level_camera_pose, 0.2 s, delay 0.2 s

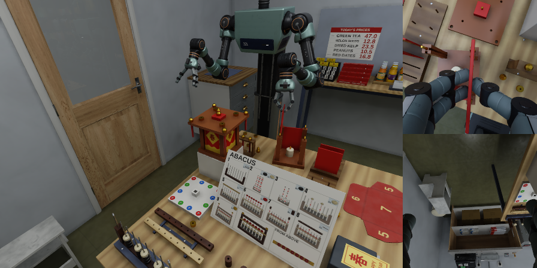R -127 417 1312, -36 83 -43, 77 0 -64, 126, tips 0 -75 146, 12 74 147, -12 74 147. L 375 501 1019, -7 94 -33, -93 6 37, 0, tips 0 9 145, 12 -7 146, -12 -6 147. Base. Camera 795, -4 52 86, 100 8 0
R468604578464583457577500436126t500500500i500500500m500500500 L594625505493594467407506537000t500500500i500500500m500500500 B500500500

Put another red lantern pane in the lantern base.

R468604578463583457577500436126 L594633505493594467407506537000t500481490i500514493m500516492
